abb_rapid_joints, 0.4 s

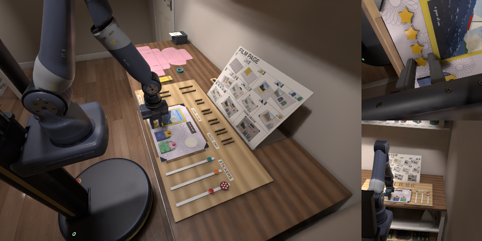R joints 5 38 115 0 28 85, 388 -28 30, 0 0 -100, 100 1 0, 24. Torso joints 502. Base. Camera 307 -550 594, 25 65 -72, 94 -35 1
MoveAbsJ [5.0,37.6,114.5,0.2,27.9,84.5], vmax, fine, tool0;
g_MoveTo 24.1;
Set_torso [502.4];
Set_base [0.0,0.0,0.0];

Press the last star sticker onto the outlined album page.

MoveAbsJ [5.1,37.4,114.5,0.2,28.1,84.4], vmax, fine, tool0;
g_MoveTo 33.9;
Set_base [0.2,0.1,0.0];
